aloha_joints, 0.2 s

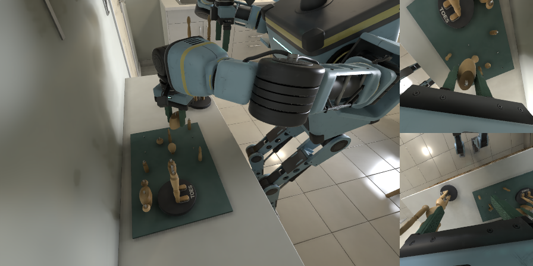R joints 122 28 -60 120 -67 115 -81, 349 -111 371, 0 0 -100, 0 100 0, 110. L joints 130 27 -106 89 -76 81 116, 543 130 211, 0 -1 -100, 84 -54 1, 36. Torso joints 420. Base. Camera 530 634 629, -9 -72 -69, -99 13 0
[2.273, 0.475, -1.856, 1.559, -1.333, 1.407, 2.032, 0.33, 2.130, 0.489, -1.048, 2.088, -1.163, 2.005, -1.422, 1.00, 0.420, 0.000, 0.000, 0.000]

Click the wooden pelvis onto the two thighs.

[2.306, 0.545, -1.862, 1.566, -1.320, 1.437, 2.126, 0.24, 2.130, 0.489, -1.048, 2.088, -1.163, 2.005, -1.422, 1.00, 0.420, 0.000, 0.000, 0.000]
